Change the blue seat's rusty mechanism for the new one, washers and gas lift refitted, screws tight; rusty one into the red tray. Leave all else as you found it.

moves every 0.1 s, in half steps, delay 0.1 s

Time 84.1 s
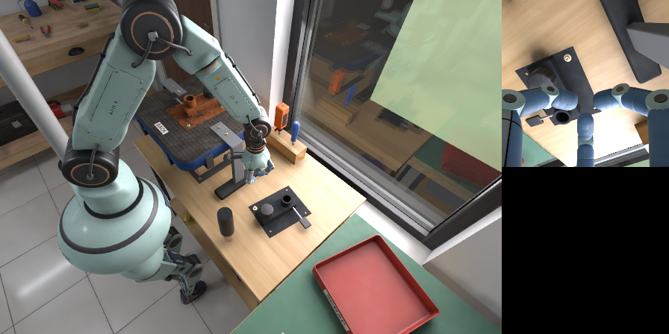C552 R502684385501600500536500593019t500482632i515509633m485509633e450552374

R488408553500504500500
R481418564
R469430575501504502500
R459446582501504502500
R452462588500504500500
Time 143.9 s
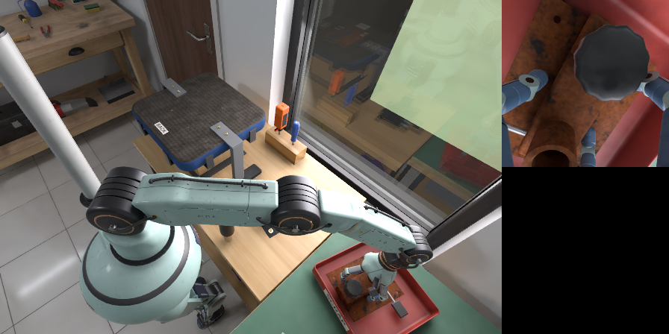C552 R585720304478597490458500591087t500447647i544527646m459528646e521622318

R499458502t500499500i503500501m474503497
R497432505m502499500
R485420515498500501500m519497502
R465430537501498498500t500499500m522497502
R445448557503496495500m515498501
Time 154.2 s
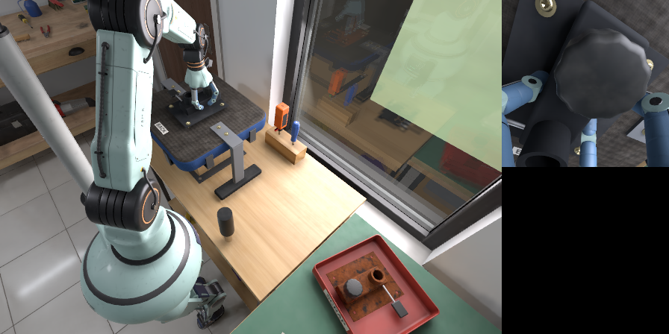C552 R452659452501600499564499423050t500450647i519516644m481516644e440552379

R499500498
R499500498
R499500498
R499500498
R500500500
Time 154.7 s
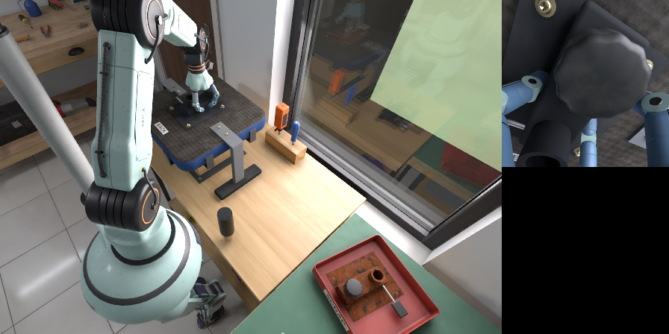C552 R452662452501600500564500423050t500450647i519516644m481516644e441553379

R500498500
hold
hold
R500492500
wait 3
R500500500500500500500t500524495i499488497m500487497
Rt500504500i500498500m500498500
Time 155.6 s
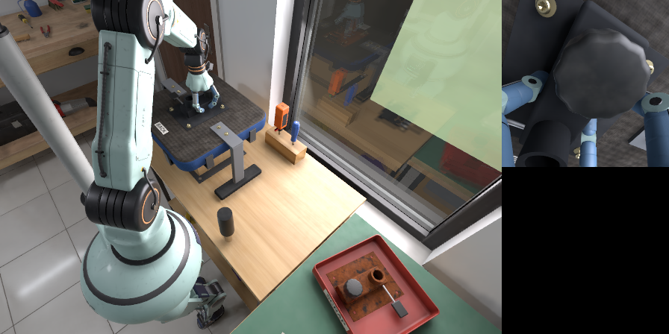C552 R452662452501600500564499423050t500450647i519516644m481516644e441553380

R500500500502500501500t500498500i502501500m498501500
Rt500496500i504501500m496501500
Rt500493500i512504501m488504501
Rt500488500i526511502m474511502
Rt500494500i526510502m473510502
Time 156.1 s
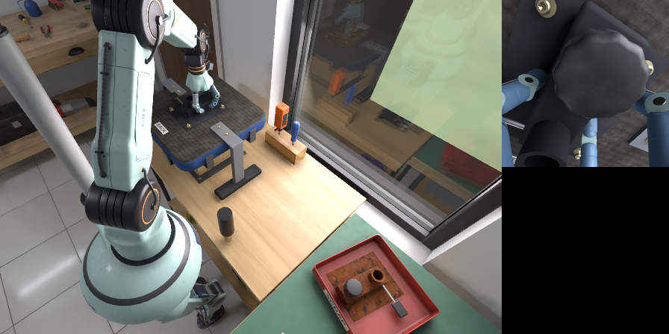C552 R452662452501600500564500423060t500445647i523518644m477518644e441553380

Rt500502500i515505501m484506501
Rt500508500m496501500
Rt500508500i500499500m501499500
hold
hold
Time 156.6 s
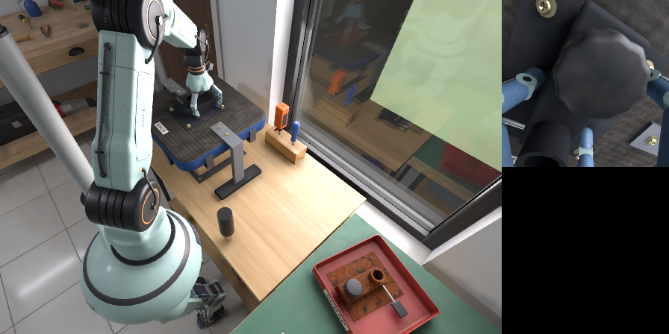C552 R452662452500600500564500423091t500445647i546526646m455527646e441553380

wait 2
R498500501
hold
R499500502
hold
R500492500
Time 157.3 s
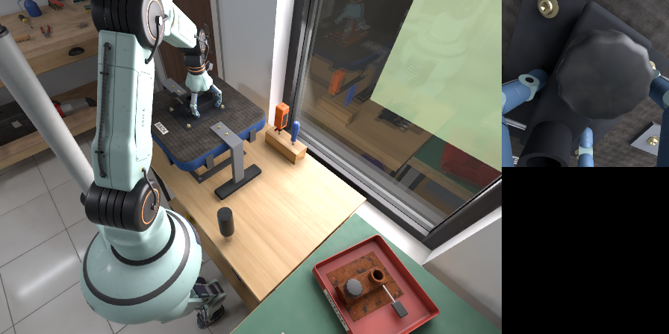C552 R452663452500600500564500423089t500447647i545526646m455526646e441553380

R500474500
R500454500
R500444500
R501436502
R501430502
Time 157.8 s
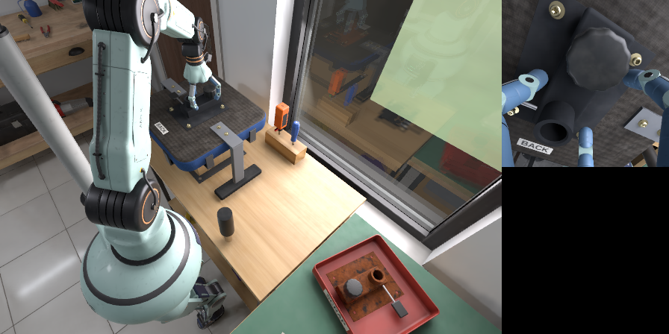C552 R452652452501600501564500424089t500447647i545526646m455526646e440551376

R500432500
R500442500
R500460500
R500484500
hold
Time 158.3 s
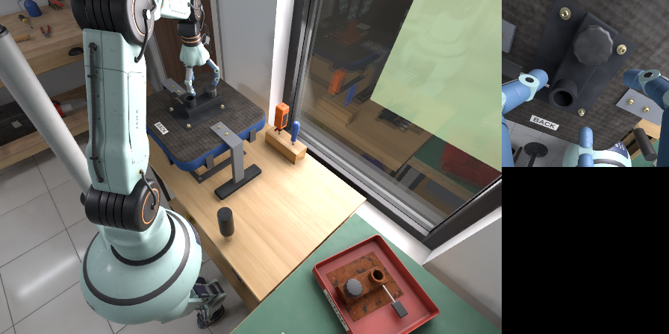C552 R452638452500600501564500424089t500447647i545526646m455526646e439547371

R500500500
hold
B500501500
B500504500
B500510500
B499516500
B499522501
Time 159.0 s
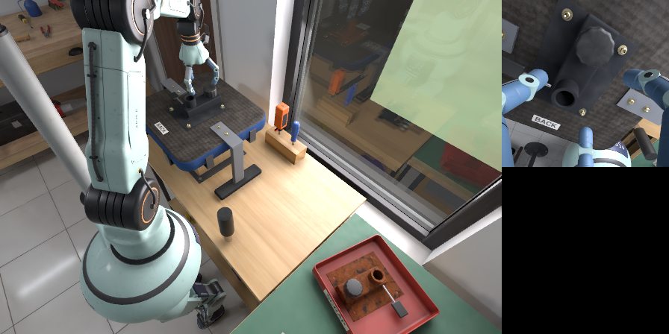C552 R451637453500600501564500424089t500447647i545526646m455526646e438547372

B499526501
B499529501
B499532500
B499535500
B499536501
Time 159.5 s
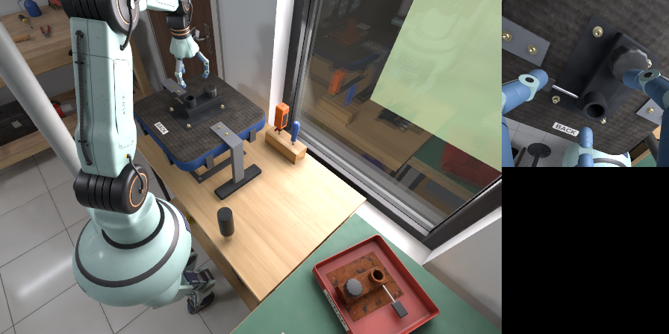C552 R441638464500600501565500424089t500447647i545526646m455526646e428547383

B499535501
B499534501
B499533500
B499530500
B499526501
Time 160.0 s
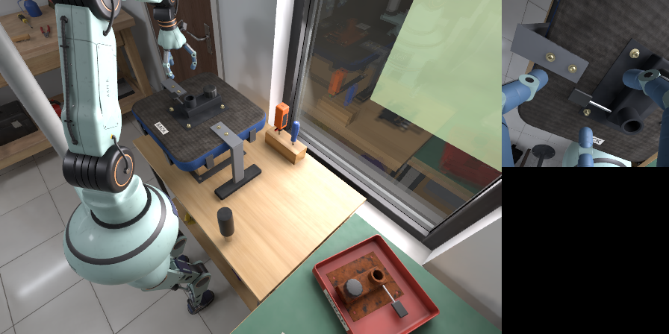C552 R428638478500600500565500424089t500447647i545526646m455526646e415547397

B499520501
B500515500
B500509500
hold
hold
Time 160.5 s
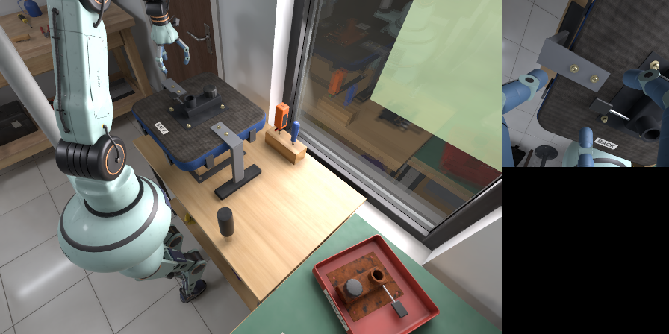C552 R421638486501600500565500424089t500447647i545526646m455526646e408547405

hold
R529502494500488500500t500503500i495497500m504497500
R561504487500476500500
R584504482500468500500t500504500m504497500
R598504479500462500500t500505500i497499500m503498500
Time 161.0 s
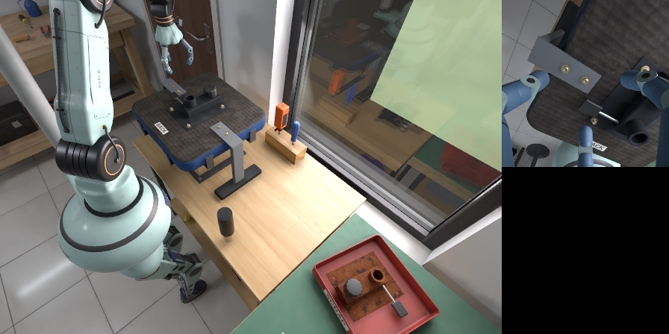C552 R427638485500600500571500430083t500450647i542524646m458524646e410547404

R602506478500458500500t500503500i496498500m504498500
R602506478500458500500t500511498i485491497m515492497
R604508477500458500500t500505499i494497499m506497499
R602510478499460498500t500499500i503502501m497502501
R601514476499460498500i508505502
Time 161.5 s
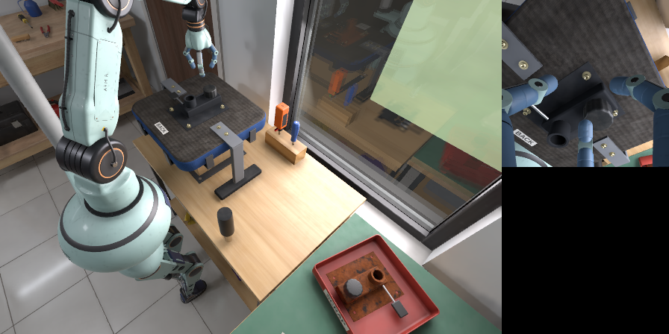C552 R454640478499600501592501462059t500459646i531518645m469518645e421549404

R599518476500458500500
R602522478500458500500
R600526478499458498500
R599530476499458498500
R599530476500458500500
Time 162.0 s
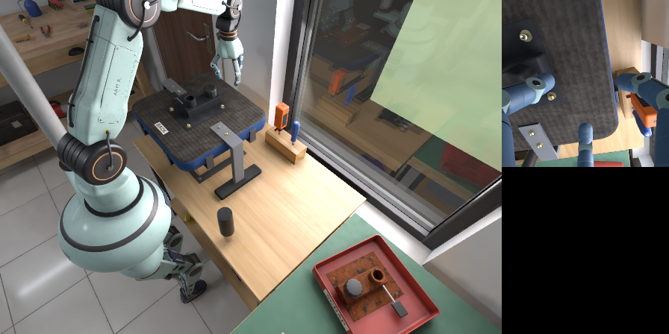C552 R482645472499600500600501499074t500455647i539523647m461523647e433555405

R597530477500460500500
R597530477499460498500
R596532479501460498500
R598532479502460499500
R597530477500460500500
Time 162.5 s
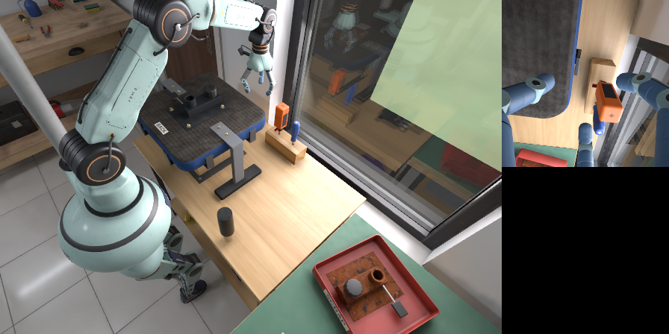C552 R509653465499600500593501537074t500455647i539523647m461523647e449567408

R592530478499460498500
R574524483501468498500
R553518487501478498500
R529510492499488498500
hold
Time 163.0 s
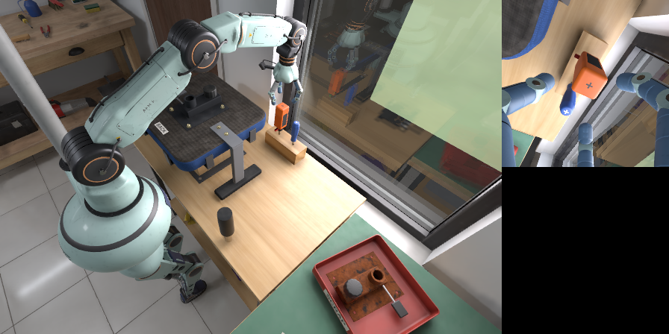C552 R530660460500600500576500565074t500455647i539523647m461523647e462583408

R500500500500500500500
hold
R501504502t500505500i496497500m504497500
R500524506t500507499i491495498m509495498
R499548511t500504500i496498500m504498500
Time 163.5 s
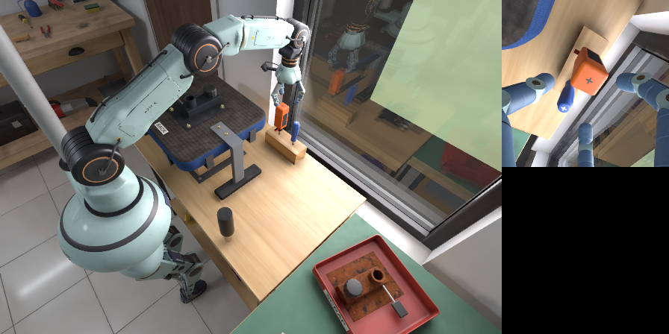C552 R532660460500600500575500566073t500456647i538522647m462522647e463585409

R500562508500502500500t500509498i488493497m512493497
R499564504t500500501i502501501m498501501
R498566501
R500564500t500496501
R500562500
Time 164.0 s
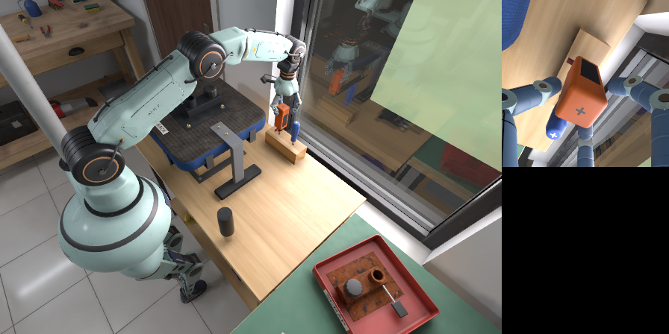C552 R531676461499600500576501565059t500462647i532519646m468519646e465591411

R500562500
R500556500
R500544500
R500526500
hold
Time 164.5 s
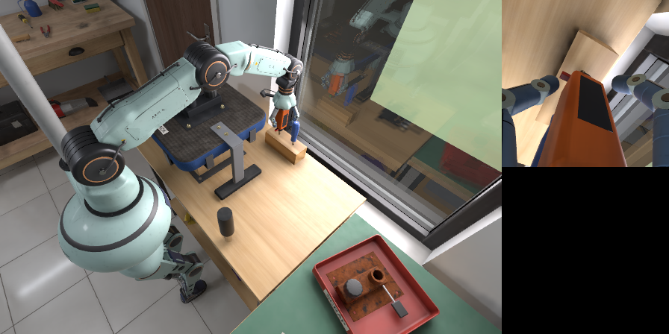C552 R532691461499600500576501565064t500460647i535520647m465520647e467599412

hold
Rt500505500i495497500m505497500
hold
Rt500505500m505497500
Rt500505500i495497500m505497500
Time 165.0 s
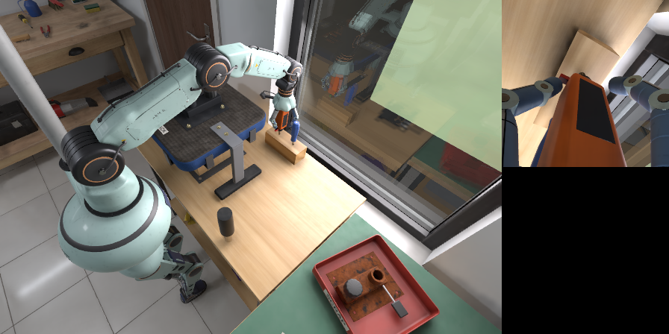C552 R532693461500600500576500565055t500464647i531518647m469518647e467599413

Rt500505500i495497500m505497500
Rt500505500i495497500m505497500
Rt500499500i495497500m501500500
Rt500510497i488493495m513492495
Rt500521492i476486488m525485487
Rt500529487i468482480m534480479
hold
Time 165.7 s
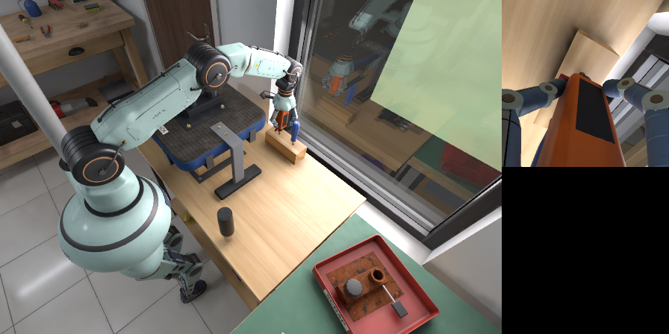C552 R532693461500600500576500565045t500469647i525514647m473515647e467599413

hold
R500498500t500526488
R500494500m534482480
R500470500
R500440500
R500422500
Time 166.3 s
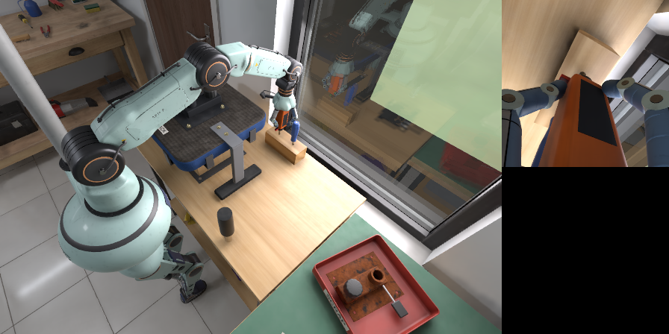C552 R532691461500600500576500565043t500470646i525514646m474515646e467598412

R500414500
R501418502
R500432500
R500460500
R500484500
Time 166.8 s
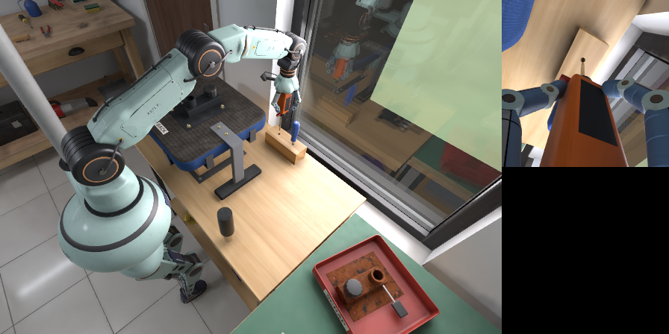C552 R531670461500600500576500565043t500471646i525514646m474515646e464589410

hold
hold
R487468499
R475434499i468484481
R466410497
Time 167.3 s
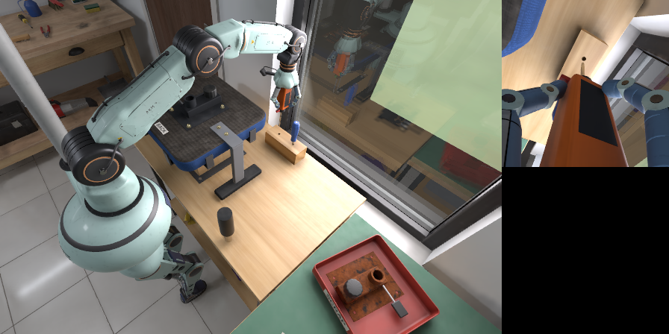C552 R530664462500600500576500565043t500471646i525514646m474515646e463587410

R462406498
R462402498
R460402497500500500500
R452406493
R442416487
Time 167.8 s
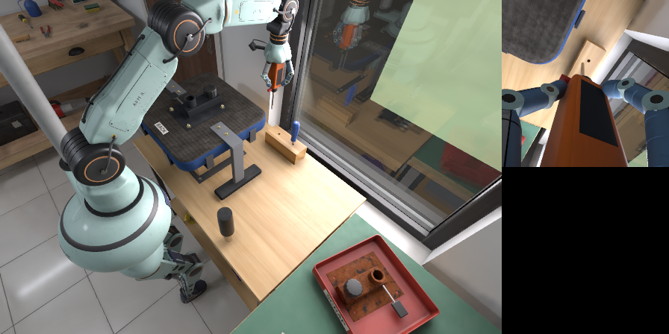C552 R519638461500600501576499565043t500471646i525515646m474515646e454570406

R429434476
R416448468
R408466461
R406480460
R405486458
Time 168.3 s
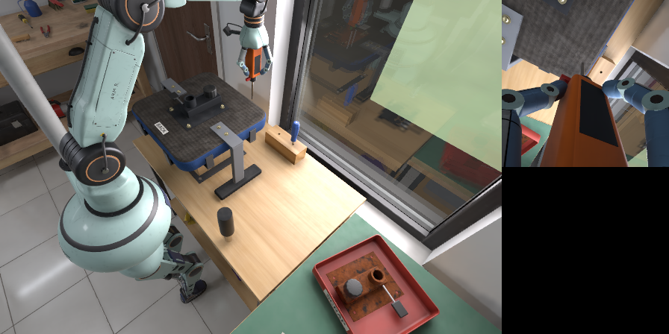C552 R498625453501600501576499565043t500471646i525515646m474515646e437552395

R407486458
R405486456
R405488456
R405488456
R407488458500500500500
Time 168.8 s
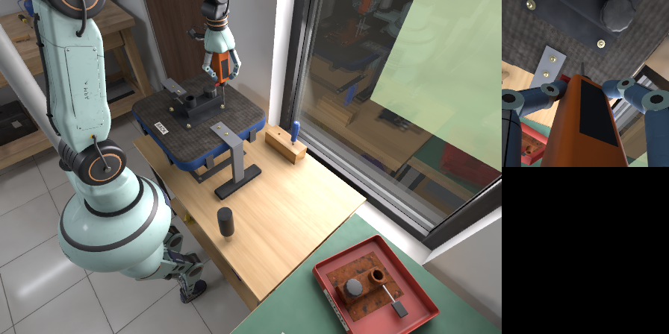C552 R472622442501600501576499565043t500471646i525515646m474515646e418539380

R405490458
R407494458
R411510458
R421526462t500525489i467484480
R447538475
